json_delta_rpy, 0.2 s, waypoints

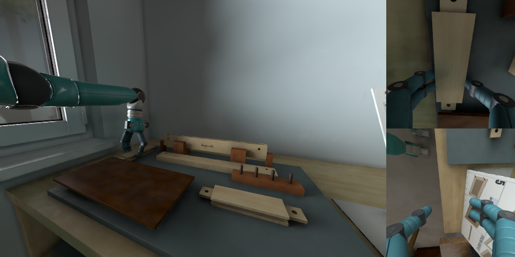R 367 -145 199, 11 -20 -97, 96 28 5, 66, tips 0 -42 146, 12 41 147, -12 41 146. L 445 570 37, -14 -3 -99, 23 -97 0, 44, tips 0 30 145, 12 -31 146, -12 -31 146. Base. Head 37 10. Camera 182 56 234, 79 59 -18, 60 -80 0

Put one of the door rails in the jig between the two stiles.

{"right": {"position": {"x": 0.1, "y": -0.1, "z": -0.1}, "thumb": {"thumb_x": 0.0, "thumb_y": 1.0, "thumb_z": 0.0}, "index": {"index_x": 0.0, "index_y": 0.2, "index_z": 0.0}, "middle": {"middle_x": 0.0, "middle_y": 0.2, "middle_z": 0.0}}, "left": {"position": {"x": 11.9, "y": 1.6, "z": 12.4}, "rotation": {"roll": 0.3, "pitch": -0.9, "yaw": -0.3}, "grip": 0.23, "thumb": {"thumb_x": 0.0, "thumb_y": -27.5, "thumb_z": -9.7}, "index": {"index_x": 0.0, "index_y": 22.7, "index_z": -6.8}, "middle": {"middle_x": 0.0, "middle_y": 22.6, "middle_z": -6.7}}, "base": {"forward": -0.1, "left": 0.1, "turn_left": 0.0}}
